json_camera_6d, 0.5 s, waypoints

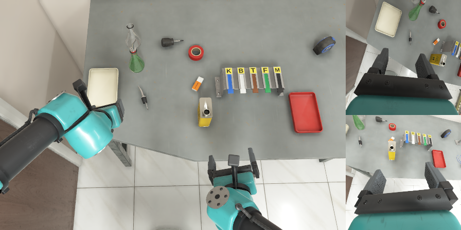R 157 118 774, 7 -63 77, 94 -23 -27, 94. L -185 -16 824, 0 -33 94, 97 -23 -8, 66. Camera 1027, 0 -36 -93
{"right": {"position": [0.157, 0.118, 0.774], "rotation": [-0.344, -0.744, -0.573, 0.937, -0.226, -0.268], "gripper": 0.094}, "left": {"position": [-0.185, -0.016, 0.824], "rotation": [-0.242, -0.916, -0.320, 0.970, -0.229, -0.080], "gripper": 0.066}}

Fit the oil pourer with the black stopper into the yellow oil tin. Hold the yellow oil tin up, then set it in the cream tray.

{"right": {"position": [0.129, 0.097, 0.872], "rotation": [-0.256, -0.721, -0.644, 0.964, -0.143, -0.223], "gripper": 0.094}, "left": {"position": [-0.137, -0.073, 0.921], "rotation": [-0.231, -0.941, -0.246, 0.971, -0.238, -0.001], "gripper": 0.056}}
